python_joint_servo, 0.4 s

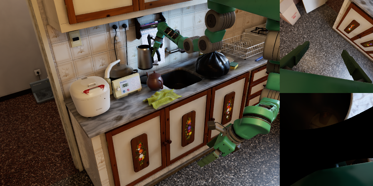R joints 76 22 37 41 52 -106 -22, 234 -846 224, 37 -13 -92, -33 -94 0, 29. L joints 42 -48 51 110 85 -132 156, 322 339 272, 45 -37 -81, -67 -74 -3, 104. Torso joints 427. Base. Camera 654 944 930, -14 -86 -50, -98 20 -7
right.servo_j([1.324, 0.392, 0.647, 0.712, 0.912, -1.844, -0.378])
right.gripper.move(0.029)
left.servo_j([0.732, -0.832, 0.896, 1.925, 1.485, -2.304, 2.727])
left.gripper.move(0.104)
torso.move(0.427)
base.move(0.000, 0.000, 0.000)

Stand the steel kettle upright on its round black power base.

right.servo_j([1.328, 0.402, 0.564, 0.677, 0.866, -1.699, -0.486])
right.gripper.move(0.000)
left.servo_j([0.728, -0.845, 0.917, 1.920, 1.486, -2.305, 2.731])
torso.move(0.423)
